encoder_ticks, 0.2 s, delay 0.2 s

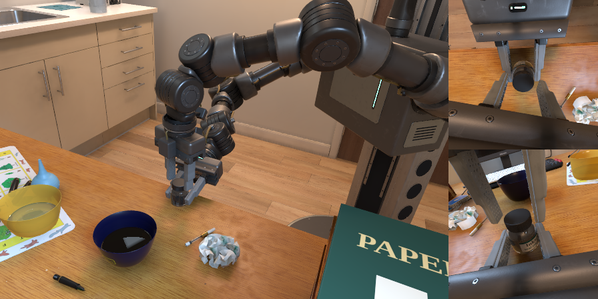R joints 60 14 -79 88 -3 -30 -115, 667 104 19, 68 68 -26, 70 -71 0, 41. L joints 114 -6 -145 57 -50 50 -172, 666 104 64, 0 0 -100, -48 88 0, 47. Torso joints 520. Camera 814 719 501, -33 -81 -49, -94 34 6
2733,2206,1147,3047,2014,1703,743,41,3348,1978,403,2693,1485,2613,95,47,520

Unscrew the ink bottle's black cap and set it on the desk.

2733,2206,1147,3047,2015,1703,743,31,3342,1978,403,2694,1487,2606,97,47,520
